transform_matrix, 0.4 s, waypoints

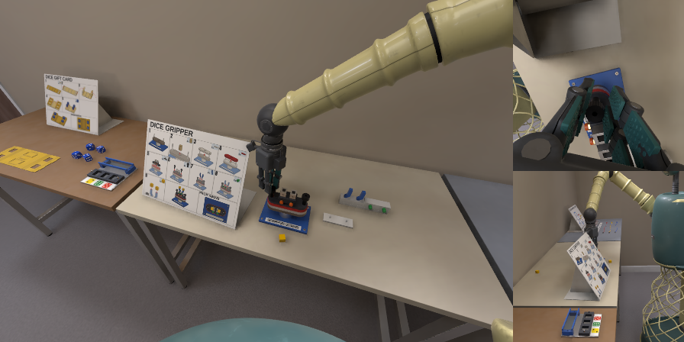R 626 9 130, -1 1 -100, 72 -70 -1, 24. Base. Camera 135 7 604, 76 7 -65, 9 -100 0
matrix: 0.696 0.718 -0.010 0.626 0.718 -0.696 0.008 0.009 -0.001 -0.013 -1.000 0.130; gripper: 0.024
base: 0.000 0.000 0.000

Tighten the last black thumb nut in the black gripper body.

matrix: 0.988 -0.152 -0.004 0.632 -0.152 -0.988 -0.003 -0.007 -0.003 0.004 -1.000 0.130; gripper: 0.018
